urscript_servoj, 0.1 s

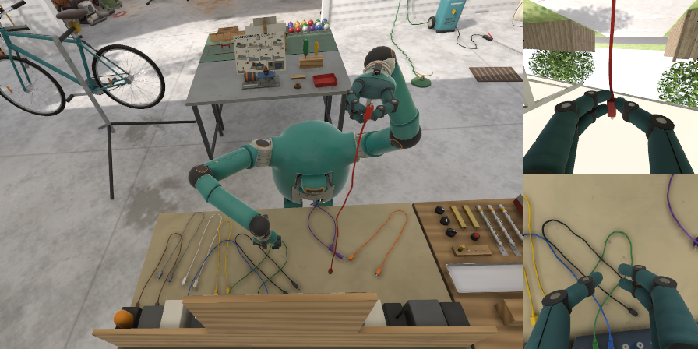R joints 117 73 -95 107 119 -84 -36, 420 -207 993, -22 6 -97, 2 100 6, 21, tips 0 -20 146, 12 18 147, -12 19 147. L joints 148 41 -35 60 51 -78 -60, 509 43 1687, 94 -35 4, 35 94 0, 5, tips 0 13 145, 12 -7 146, -12 -10 147. Torso joints 450. Base. Camera 976 -121 2038, -67 -9 -74, -2 99 -10
servoj([2.0416, 1.2716, -1.6512, 1.8606, 2.0835, -1.4629, -0.6303]) # right
rq_move(212) # right
set_thumb([0.000, -0.020, 0.146]) # right
set_index([0.012, 0.018, 0.147]) # right
set_middle([-0.012, 0.019, 0.147]) # right
servoj([2.5797, 0.7185, -0.6094, 1.0456, 0.8894, -1.3664, -1.0491]) # left
rq_move(245) # left
set_thumb([0.000, 0.013, 0.145]) # left
set_index([0.012, -0.007, 0.146]) # left
set_middle([-0.012, -0.010, 0.147]) # left
set_torso([0.450])
set_base([0.000, 0.000, 0.0000])

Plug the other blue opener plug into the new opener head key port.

rq_move(211) # right
set_middle([-0.012, 0.019, 0.146]) # right
rq_move(255) # left
set_thumb([0.000, -0.007, 0.135]) # left
set_index([0.012, 0.006, 0.139]) # left
set_middle([-0.012, 0.007, 0.139]) # left
